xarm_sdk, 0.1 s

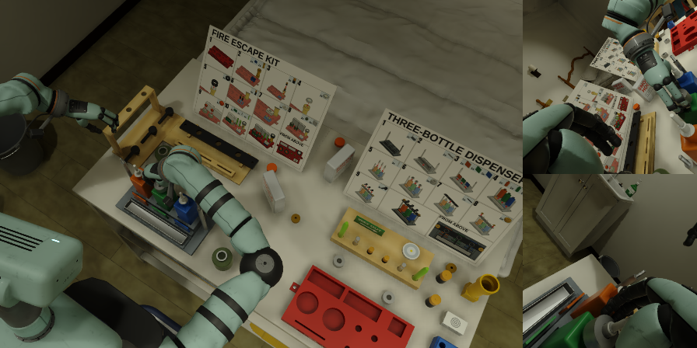R 471 86 157, 1 -1 -100, -9 100 -1, 37, tips 12 14 104, 20 64 105, 5 64 105. L 491 252 265, 14 -16 -98, -63 75 -21, 27, tips 12 -20 104, 20 -58 105, 5 -59 105. Base. Camera 203 -406 1192, 38 25 -89, 54 -84 0
right.set_servo_cartesian([470.9, 86.3, 157.3, -179.5, 0.3, -174.8])
right.set_gripper_position(393)
right.move_thumb(12.3, 14.4, 104.5)
right.move_index(19.8, 64.4, 105.0)
right.move_middle(4.9, 64.1, 105.2)
left.set_servo_cartesian([491.4, 252.1, 264.6, -167.7, 0.3, -140.0])
left.set_gripper_position(281)
left.move_thumb(12.4, -19.5, 104.0)
left.move_index(20.0, -58.4, 105.0)
left.move_middle(5.1, -59.1, 105.4)
base.move(0.0, 0.0, 0.0)

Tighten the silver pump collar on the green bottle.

right.set_servo_cartesian([470.7, 87.7, 157.7, -179.9, -0.4, -149.8])
right.set_gripper_position(396)
right.move_thumb(12.4, 14.4, 104.5)
right.move_index(19.7, 64.7, 105.0)
right.move_middle(4.9, 63.4, 105.1)
left.set_servo_cartesian([491.4, 252.4, 264.6, -167.7, 0.3, -140.1])
left.set_gripper_position(282)
left.move_thumb(12.5, -19.3, 104.1)
left.move_index(19.9, -58.4, 105.0)
left.move_middle(5.0, -59.1, 104.7)
